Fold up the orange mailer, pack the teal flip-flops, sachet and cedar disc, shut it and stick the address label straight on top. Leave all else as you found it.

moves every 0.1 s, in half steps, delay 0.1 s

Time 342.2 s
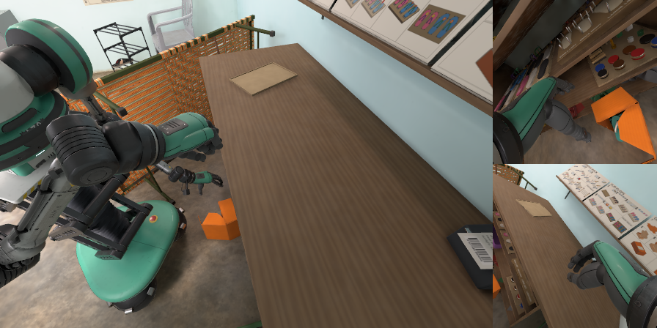C548 R476579330521594527559466573006t515536625i524557625m506557625r490541566l479539560e388591283 L445737422516598507408517466096t515512623i522394624m504394625r488393621l472396602e356635428

R501534499e507540501 L495530503e513526536
R503552500500500503500e510556495 L495548503e518538537
R504558501e508562494 L499556499499500501500e518544522
R503554500e510560492 L499552501e509546508
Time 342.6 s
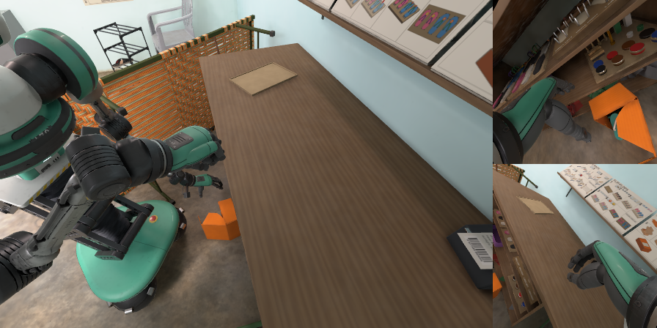C548 R476588330520594527560466573006t515536625i524557625m506557625r490541566l479539560e389598283 L444745422516598507408517466096t515512623i522394624m504394625r488393621l472396602e359640434

R499546499e510556492 L499546501e502546504
R497538500e512554492 L499540501e497544506
R500538500e514554494 L500538500e497546506
R500538500e515552492 L500538500e495546506
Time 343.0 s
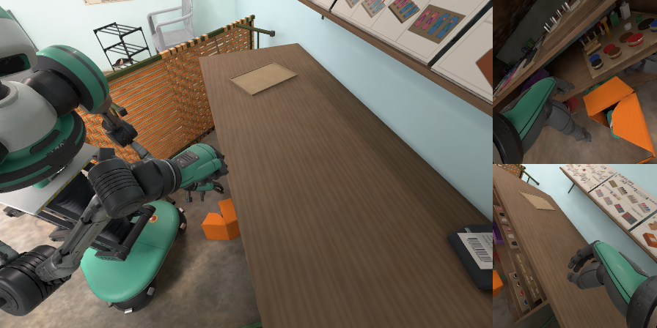C548 R476598330521594527559466573006t515536625i524557625m506557625r490541566l479539560e391611282 L444756422515599507408517466096t515512623i522394624m504394625r488393621l472396602e360650435

R499538499e514554491 L503538500e497546506
R497532500e516550491 L504534498e496546507
R496518502e521544489 L507522498e491542513
R496502502500500497500e515524492 L506506500500500497500e492526512
